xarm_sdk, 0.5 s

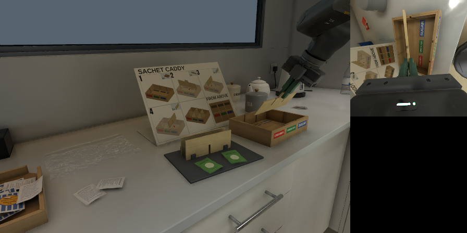R 264 -522 1056, 48 -24 -85, -76 38 -53, 4. Base. Camera 286 269 1203, 44 -85 -29, -89 -45 -5
arm.set_servo_cartesian([264.4, -522.5, 1056.1, -147.8, 0.2, -116.7])
arm.set_gripper_position(29)
base.move(0.0, 0.0, 0.0)

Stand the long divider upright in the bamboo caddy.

arm.set_servo_cartesian([291.3, -539.4, 1066.4, -168.2, 0.1, -117.9])
arm.set_gripper_position(0)
